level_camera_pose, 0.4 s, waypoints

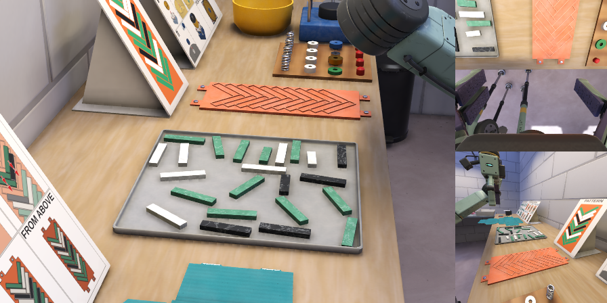R 232 348 1264, 0 100 0, 15 0 99, 120. Base. Camera 586, 0 46 89, 100 -1 0
R558587566500600500515500599120 B500500500

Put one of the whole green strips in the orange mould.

B514472500
